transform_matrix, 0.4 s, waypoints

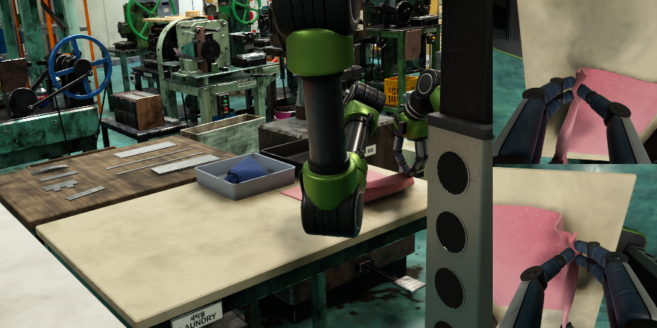R 457 -252 68, 1 1 -100, -95 -33 -1, 0, tips 0 -9 146, 12 8 147, -12 6 147. L 424 -26 69, 2 0 -100, 97 26 2, 0, tips 0 10 146, 12 -7 147, -12 -7 148. Base. Camera -782 717 581, 88 -37 -29, -40 -91 -7
right matrix: 0.325 -0.946 0.010 0.457 -0.946 -0.325 0.006 -0.252 -0.002 -0.012 -1.000 0.068; gripper: 0.000; thumb: 0.000 -0.009 0.146; index: 0.012 0.008 0.147; middle: -0.012 0.006 0.147
left matrix: -0.256 0.967 0.015 0.424 0.967 0.256 0.002 -0.026 -0.002 0.016 -1.000 0.069; gripper: 0.000; thumb: 0.000 0.010 0.146; index: 0.012 -0.007 0.147; middle: -0.012 -0.007 0.148
base: 0.000 0.000 0.000

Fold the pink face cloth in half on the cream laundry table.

right matrix: 0.325 -0.940 -0.100 0.552 -0.946 -0.323 -0.036 -0.247 0.002 0.106 -0.994 0.077; thumb: 0.000 0.005 0.140; index: 0.012 -0.004 0.142; middle: -0.012 -0.003 0.142
left matrix: -0.254 0.962 -0.096 0.515 0.967 0.253 -0.025 -0.018 0.000 -0.099 -0.995 0.079; thumb: 0.000 -0.004 0.140; index: 0.012 0.004 0.143; middle: -0.012 0.005 0.143
